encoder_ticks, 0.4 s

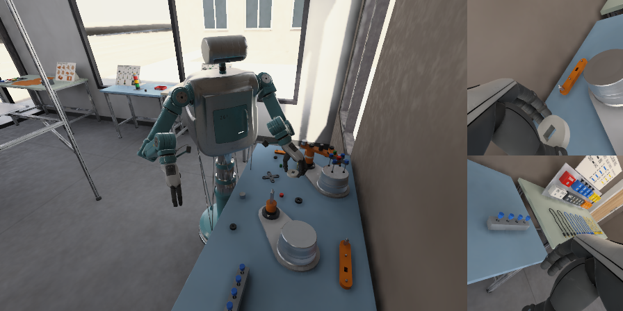R joints 14 41 6 119 32 -92 24, 450 -395 253, 0 0 -100, 98 -20 0, 59, tips 15 10 124, 21 84 125, 4 84 126. L joints 44 7 -41 99 -3 -107 57, 529 107 247, 3 2 -100, -92 -38 -4, 46, tips 15 -13 124, 21 -74 125, 4 -74 125. Torso joints 399. Base. Camera 1154 -484 852, -77 37 -53, 45 89 -3
2206,2516,2116,3407,2416,1004,2322,59,15,10,124,21,84,125,4,84,126,2554,2130,1582,3177,2010,832,2697,46,15,-13,124,21,-74,125,4,-74,125,399,0,0,2048

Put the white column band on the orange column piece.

2206,2516,2115,3407,2415,1004,2323,59,15,9,124,21,83,125,4,84,126,2555,2031,1477,3067,1966,864,2804,31,16,-24,123,20,-67,124,4,-70,124,400,0,0,2048
